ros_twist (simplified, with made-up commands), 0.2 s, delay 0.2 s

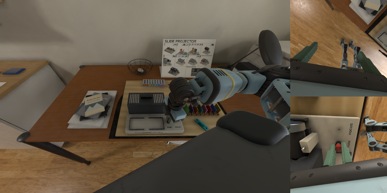R 359 -251 73, 0 1 -100, -99 14 0, 16. L 397 303 401, 0 0 -100, 0 -100 0, 110. Base. Head -24 47. Camera 180 -33 520, 62 -28 -73, -41 -91 0

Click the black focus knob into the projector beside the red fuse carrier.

right_twist: {linear: {x: -0.001, y: -0.004, z: -0.003}, angular: {x: 0.00, y: 0.00, z: 0.00}}
right_gripper: {position: 0.044}
left_twist: {linear: {x: 0.000, y: 0.000, z: 0.000}, angular: {x: 0.00, y: 0.00, z: 0.00}}
left_gripper: {position: 0.110}
cmd_vel: {linear: {x: 0.000, y: 0.000}, angular: {z: 0.00}}
head: {pan: 0.00, tilt: 0.00}
